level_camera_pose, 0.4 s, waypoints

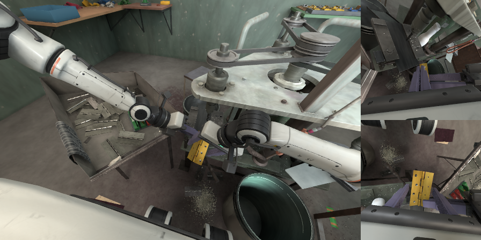R 79 450 258, -31 90 32, -85 -41 32, 80. L 72 434 307, 75 66 9, 63 -65 -42, 1. Head 15 48. Camera 1080, 0 74 67, 100 0 0
R520612314469590532415459532080 L518609327575566509563435458001 E500500

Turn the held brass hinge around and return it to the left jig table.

R520612314469590532414460531080 L518608327575566509563435458000 E497496
